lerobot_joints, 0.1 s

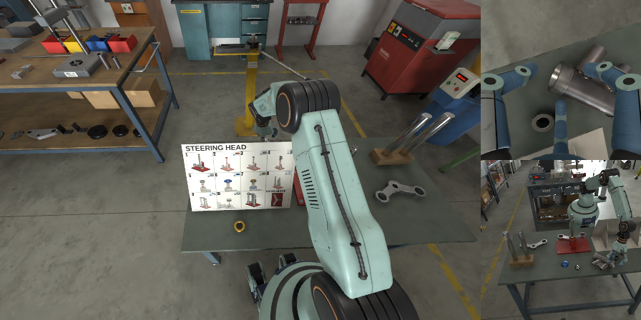R joints 2 49 75 -23 39 163, 626 -89 60, 16 -26 -95, -85 -53 0, 68, tips 0 -42 147, 36 21 147, -36 21 147. Torso joints 255. Base. Camera 45 192 734, 57 -14 -81, -24 -97 0
{"j1.pos": 2.1, "j2.pos": 49.0, "j3.pos": 75.0, "j4.pos": -23.4, "j5.pos": 39.3, "j6.pos": 162.9, "grip.pos": 48, "thumb_x.pos": 0.0, "thumb_y.pos": -42.0, "thumb_z.pos": 146.9, "index_x.pos": 36.1, "index_y.pos": 21.1, "index_z.pos": 146.7, "middle_x.pos": -36.4, "middle_y.pos": 21.0, "middle_z.pos": 147.0, "t1.pos": 255.4, "forward.pos": 0.0, "left.pos": 0.0, "turn_left.pos": 0.0}

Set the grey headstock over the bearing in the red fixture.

{"j1.pos": 2.1, "j2.pos": 50.2, "j3.pos": 74.8, "j4.pos": -23.9, "j5.pos": 38.3, "j6.pos": 163.5, "grip.pos": 48, "thumb_x.pos": 0.0, "thumb_y.pos": -42.4, "thumb_z.pos": 146.1, "index_x.pos": 36.3, "index_y.pos": 21.4, "index_z.pos": 146.3, "middle_x.pos": -36.7, "middle_y.pos": 21.2, "middle_z.pos": 147.0, "t1.pos": 255.4, "forward.pos": 0.0, "left.pos": 0.0, "turn_left.pos": 0.0}
